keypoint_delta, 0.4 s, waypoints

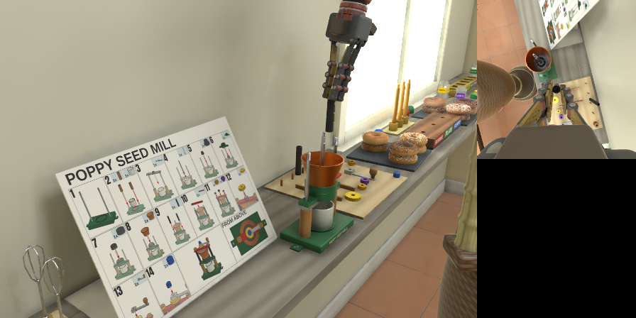R 224 246 1078, -21 96 -17, -64 0 77, 15. Base. Camera 564, 0 36 93, 100 1 0

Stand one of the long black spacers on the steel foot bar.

R497465447517499496511499475 B501500500
